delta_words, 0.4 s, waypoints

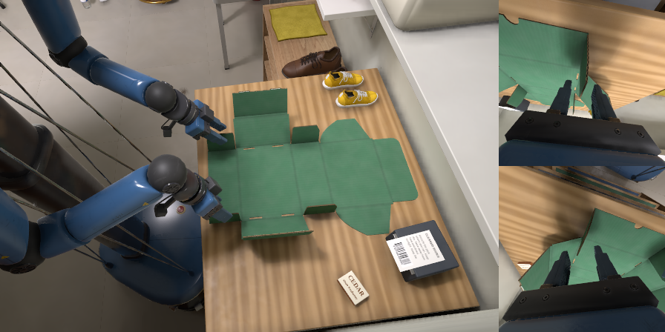R -105 749 285, 34 94 3, -53 17 83, 46. L -119 783 535, 57 82 5, -8 0 100, 39. Base. Camera 868, -4 88 48, 100 4 0

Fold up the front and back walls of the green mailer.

R left 6 away 31 tipnear 3 ccw 12 tipright 5 close 5 L right 6 down 39 near 2 tipaway 1 tipright 13 close 29 B500500500
